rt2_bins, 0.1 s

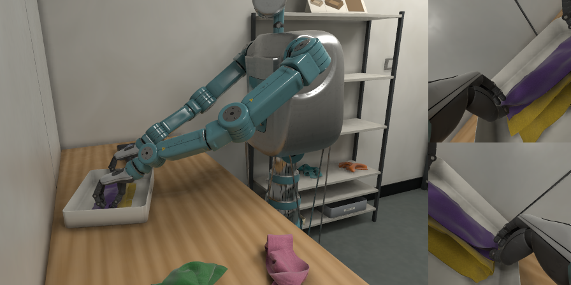R 656 -79 44, 26 -4 -97, 96 -13 26, 18, tips 15 30 124, 21 63 125, 4 63 125. L 688 155 46, 26 -3 -96, -96 13 -26, 13, tips 14 -33 124, 21 -61 125, 4 -62 125. Base. Camera 582 1173 532, -23 -93 -29, -97 24 -2

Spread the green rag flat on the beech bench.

0 127 128 129 128 129 128 194 128 128 128 128 128 128 128 128 128 127 128 129 128 129 128 197 128 130 128 128 126 128 128 127 128 128 128 128
